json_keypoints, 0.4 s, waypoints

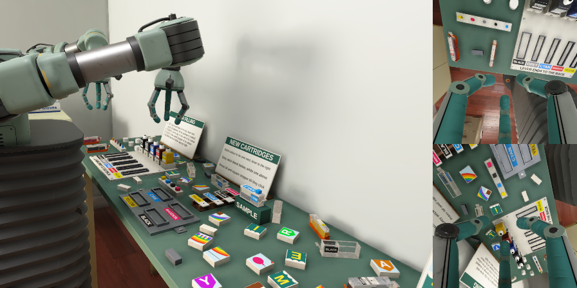R 480 -36 207, -6 3 -100, -56 82 6, 49, tips 0 -37 146, 26 15 146, -26 15 146. L 360 330 197, -3 -3 -100, 64 -77 0, 39, tips 0 30 147, 23 -13 147, -23 -13 147. Base. Camera 64 -918 390, 55 79 -26, 83 -56 5
{"right": {"points": [487.4, -39.1, 326.5, 499.8, -63.9, 204.8, 461.1, -7.4, 208.7], "thumb": [0.0, -37.0, 146.2], "index": [26.0, 14.9, 146.1], "middle": [-26.0, 14.9, 146.1]}, "left": {"points": [364.5, 333.6, 317.1, 379.3, 307.8, 197.1, 341.4, 352.9, 197.2], "thumb": [0.0, 30.0, 147.1], "index": [22.6, -13.1, 147.1], "middle": [-22.6, -13.1, 147.1]}, "base": [0.0, 0.0, 0.000]}

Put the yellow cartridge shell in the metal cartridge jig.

{"right": {"points": [517.4, -33.7, 286.3, 530.4, -53.0, 164.4, 486.0, -7.4, 169.1], "thumb": [0.0, -32.2, 146.4], "index": [23.1, 13.7, 146.3], "middle": [-23.1, 13.7, 146.3]}, "left": {"points": [360.5, 356.8, 287.0, 373.9, 337.0, 167.2, 338.6, 365.3, 167.2], "thumb": [0.0, 21.5, 145.2], "index": [14.7, -9.1, 144.6], "middle": [-15.7, -9.0, 144.6]}, "base": [-0.6, -0.5, 0.001]}
